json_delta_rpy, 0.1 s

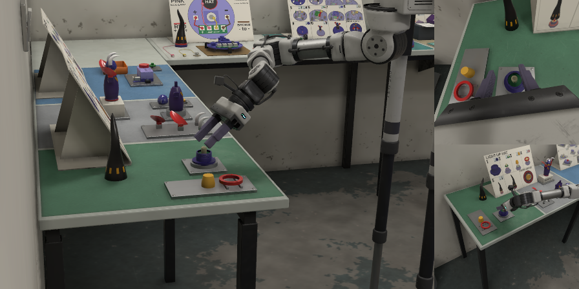R 786 157 882, 74 20 -64, 27 -96 1, 51. Base. Camera 1116 1908 1455, -19 -93 -31, -98 20 1

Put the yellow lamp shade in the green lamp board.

{"arm": {"position": {"x": 1.4, "y": 22.6, "z": -2.3}, "rotation": {"roll": 0.2, "pitch": 0.2, "yaw": 2.0}, "grip": 0.52}}
